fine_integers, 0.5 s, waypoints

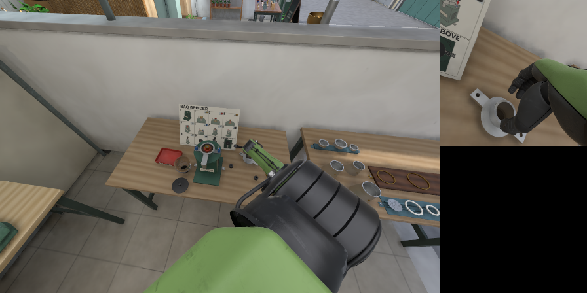R 401 -548 89, -1 0 -100, 40 -92 0, 48, tips 15 15 125, 24 79 126, 6 77 126, -10 40 66. Base. Head -40 53. Camera 106 -49 893, 46 -38 -80, -64 -77 0
40061,-54763,8927,30746,6339,-171,4757,1492,1517,12481,2418,7874,12604,598,7674,12559,-1018,4010,6588,0,0,0,-6992,9294

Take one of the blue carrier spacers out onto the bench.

42856,-47910,17507,30731,6347,-124,3021,1497,2352,12430,2366,6970,12554,597,7071,12556,-1019,4027,6640,12,0,2,-6962,9295
